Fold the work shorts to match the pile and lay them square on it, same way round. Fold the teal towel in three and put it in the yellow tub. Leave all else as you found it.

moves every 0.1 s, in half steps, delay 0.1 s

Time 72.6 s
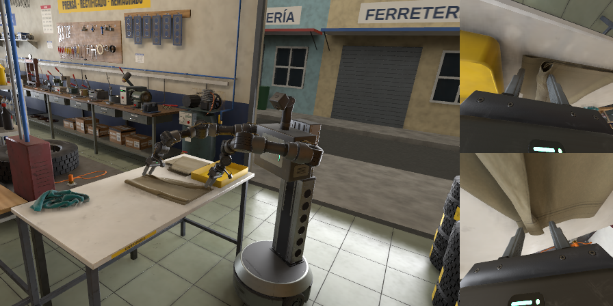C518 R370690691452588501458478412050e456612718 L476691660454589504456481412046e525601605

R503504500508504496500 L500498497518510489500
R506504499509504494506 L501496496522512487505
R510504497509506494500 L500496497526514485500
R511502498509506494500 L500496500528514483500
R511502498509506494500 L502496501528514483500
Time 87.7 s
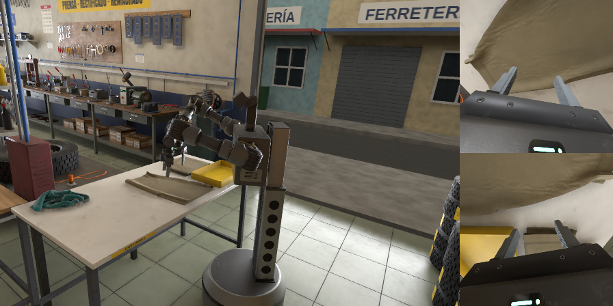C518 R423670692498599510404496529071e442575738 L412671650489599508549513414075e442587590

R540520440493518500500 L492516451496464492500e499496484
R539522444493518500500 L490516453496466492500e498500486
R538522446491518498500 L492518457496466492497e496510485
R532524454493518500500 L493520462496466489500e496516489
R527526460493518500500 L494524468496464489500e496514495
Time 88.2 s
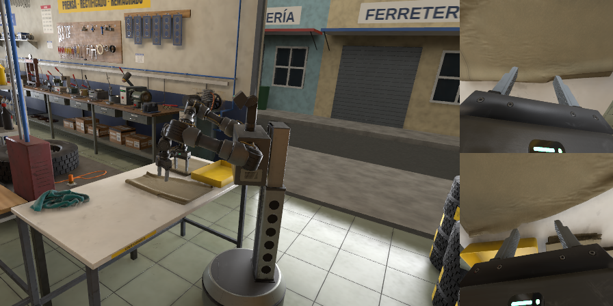C518 R432675679500600504410498543071e439579731 L410675640495600503572506431072e442589586

R520532473493518500500 L497526478496466492500e496514502
R512536481493518500500 L499532484496468492500
R507548490 L501544496498480496500
R502560497497504500500 L500560497
R500566500 L500566500
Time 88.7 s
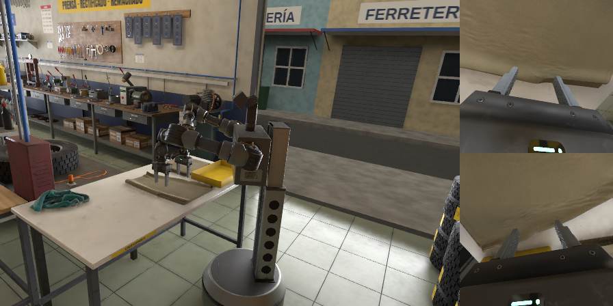C518 R435685675500600500415500552071e435587729 L409684637500600500585500447072e440595587

R500562500 L500562500500500500500
R500548500 L500548503
R500534500 L500534500
R500518500 L501518498
hold
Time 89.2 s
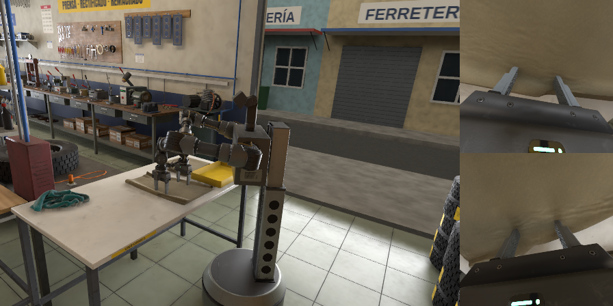C518 R435695675500600500415500552071e433596728 L409695637500600500585500447072e439602588

hold
hold
R500504500500500500495 L500504500500500500494
R500504500500500500490 L500504500500500500490
L500504500500500500490
R500504500500500500497 L500504500500500500490
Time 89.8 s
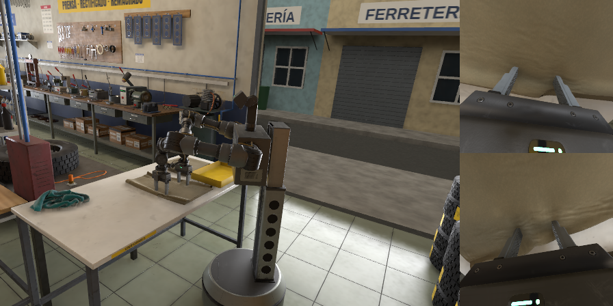C518 R435695675500600500415500552061e433596728 L409695636499600500585501447062e439602588

L500504500500500500497
hold
R499504502
R499504502501500498496 L500504500500500500495
hold
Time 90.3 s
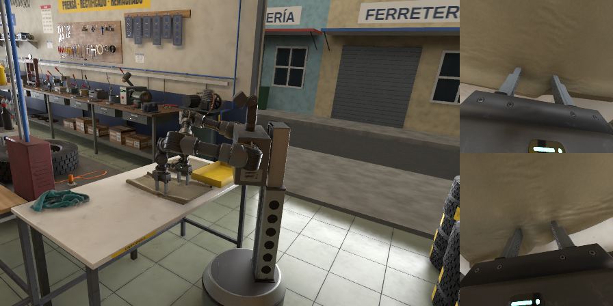C518 R435695675500600500415500552055e433596728 L409695636499600500585501448055e439602588

hold
R499504502500500500500
R499504502500500500494 L500504500501500498494
hold
hold
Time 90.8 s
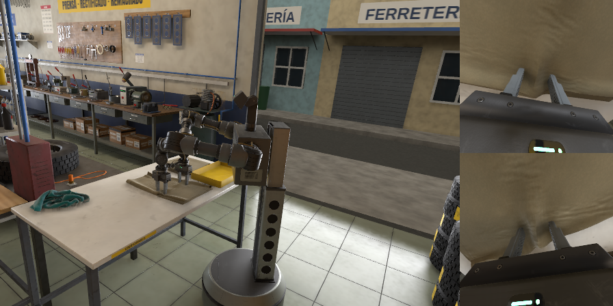C518 R435695675500600500415500552049e433596728 L409695636500600500585500448049e439603588

hold
R500504500500500500495 L500504500500500500495
hold
R500504500500500500497 L498504499500500500497
hold
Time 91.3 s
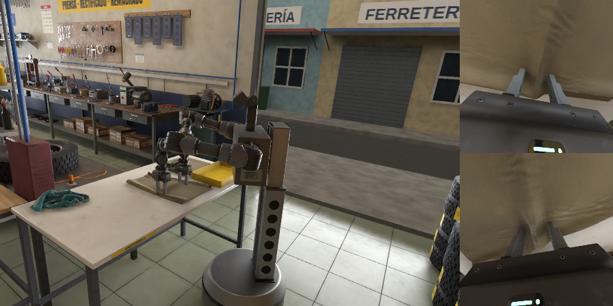C518 R435695675500600500415500552042e433596728 L409695636500600500585500448042e439603588

R499504502500500500496 L500504500500500500497
L500504500
L500504500500500500497
hold
R500504500501500498494 L500504500500500500496
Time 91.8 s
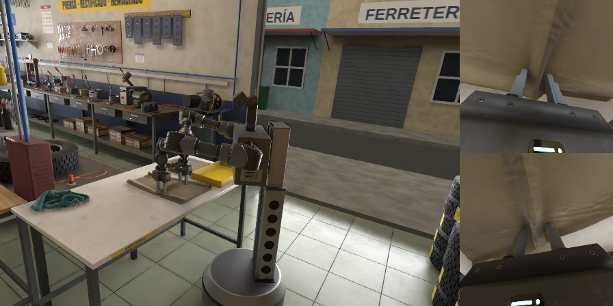C518 R435695675500600500415500552039e433596728 L409695636500600500585501448037e439603588

hold
hold
hold
R500504500500500500494 L500504500500502500494
hold
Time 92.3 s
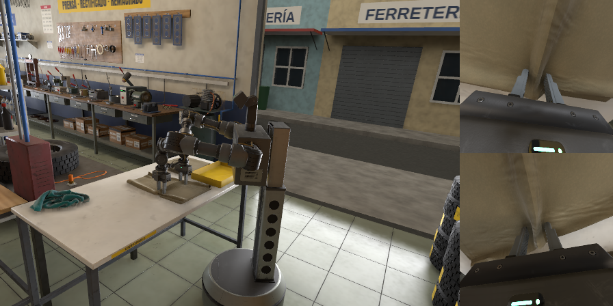C518 R435695675500600500415500552028e433596728 L409695636499600500585501448028e439602588

hold
hold
R499504502500500500494 L498504499500500500494
hold
hold
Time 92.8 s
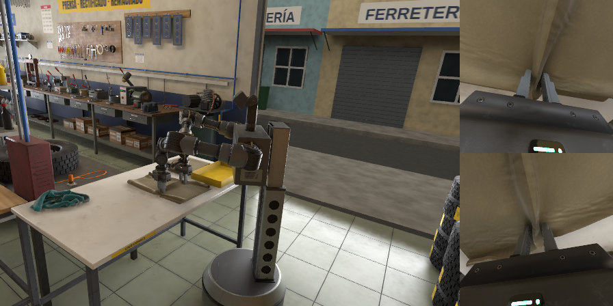C518 R435695675499600500415499552023e433596728 L409695636499600500585501447022e439602588

hold
R500506500498500499494 L500504500498500499494
hold
L500506500
hold
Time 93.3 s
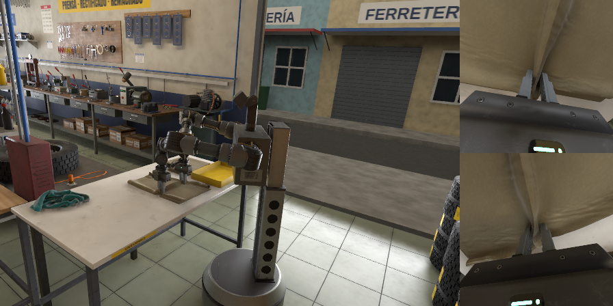C518 R435695675500600499415500552018e433596729 L409695637500600500585500447017e439602588

R502504501501500498493 L498506499501500498494
hold
hold
R499506502
R499506502500500500495e500496500 L500506500500500500496
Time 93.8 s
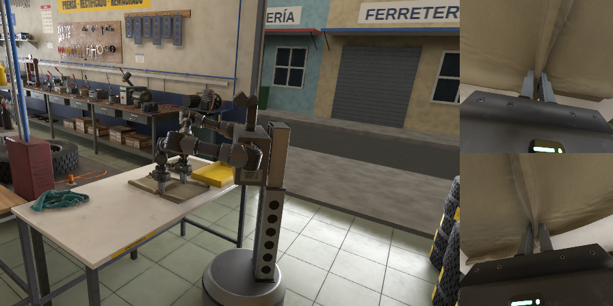C518 R435695675500600500415500552012e433596728 L409695637500600500585500447012e439602588

hold
hold
hold
R502506501501500498495 L498506499500500500495
L498506499500500500495
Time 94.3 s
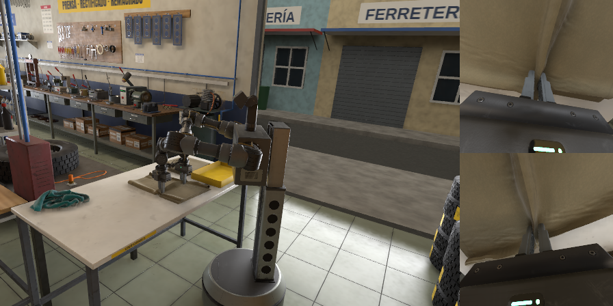C518 R435695675499600500415500552009e433595728 L409695637500600500585500447008e439602588

hold
hold
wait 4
R500494503 L500492500
R500478503498502499500 L500478500
R500456503 L500456500500502500500
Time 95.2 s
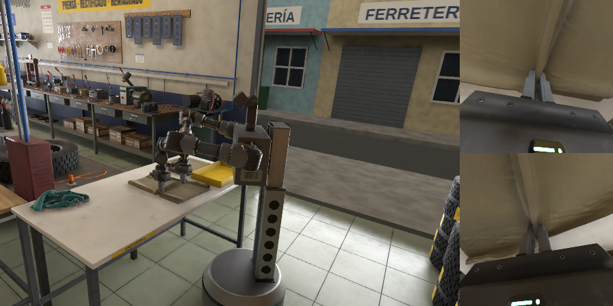C518 R435693675500600500415500553008e433594728 L409693637500600500585500447008e439601588

R502440501500504500500 L501440498
R503430500 L503430500500504500500
R501430498 L503430500e511448498
R499432502502502501500 L500432500502502501500e517434500
R499432502 L499430502e520432500
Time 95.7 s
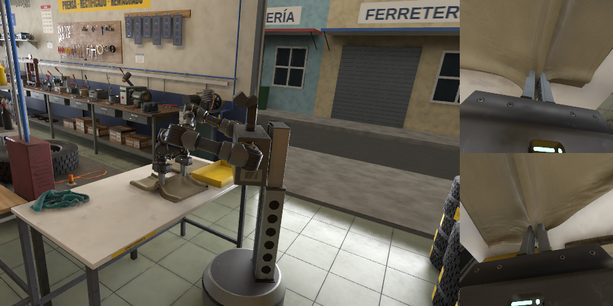C518 R435678675499600500416499554008e437583731 L409678637499600501584501445008e441590587

R499430502502500504500 L499430502502500504500e518442496
R499430502 L500430500e516452495
R497432500503500502500 L500432500503500502500
R497434500503500502500e527448500 L500432500503500502500
R496432502e528446499 L499430502e527444498
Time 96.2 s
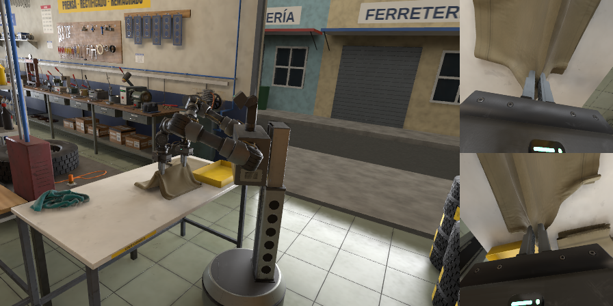C518 R434662676497600502416497554008e443571732 L409662637497600502584504446008e446578585

R498432503504498505500e531446498 L499430502502498504500e528440503
R498430503504496505500e539436494 L500430500504496505500e527446498
R496430502505494506500e544432488 L498430499504494508500
R491428498505494506500e544438488 L498428493504494508500
R490428497506494509500e538450489 L496428492504494508500
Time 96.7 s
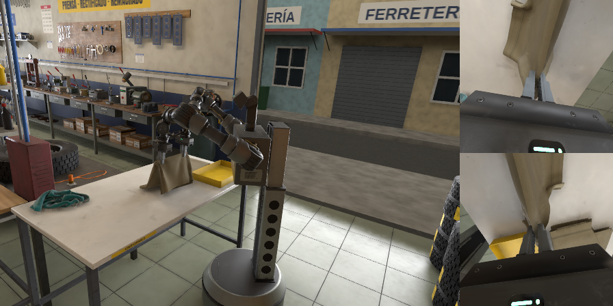C518 R433646676493600504415491551008e452557731 L409646637492600505585509448008e452566584

R487430498506494509500e541450486 L497430490504494508500
R487432498506494509500e548442479 L496430492506492509500
R484436495506492509500e548446476 L496434489506492509500
R482438494506490509500e540458480 L495440486506490509500e528464483
R473444492506486509500e529470482 L492444481506486509500e531462486
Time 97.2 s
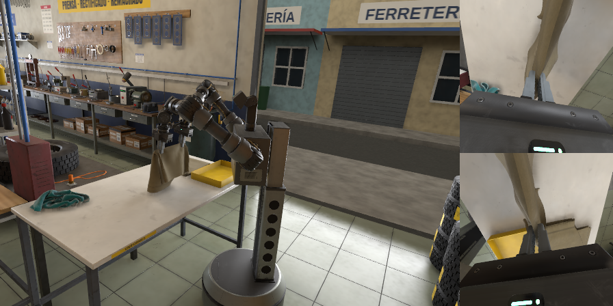C518 R430630675485599508413483545008e462545727 L408630634485599508587517454008e458557580

R462446491506480509500e524476481 L488446479506480509500e530464487
R451450488504476511500e520480477 L484448475503476510500
R444452485504474511500e515484474 L482452471504474511500
R439458482504476511500e509488472 L480456467504474511500
R436466482504476511500e503494470 L481464466504474511500
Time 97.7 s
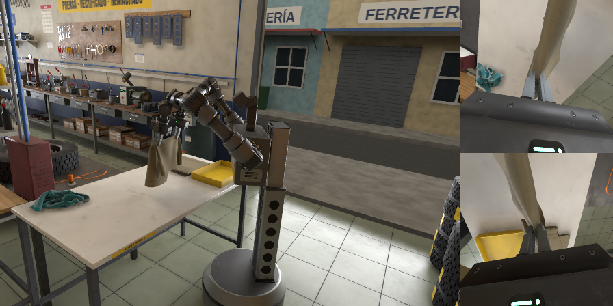C518 R418618672476597507407475528008e466541721 L404618628476597507592526472008e463551576

R436474479504474511500 L478472466503474510500e516484489
R437480480502474511500 L478480469502474511500e518482493
R438484479502472511500 L479486472500474510500e514486498
R437488478500472510500e479516484 L480486473500472510500e508492499
R440490477501474508500 L482490474501474508500e504498498
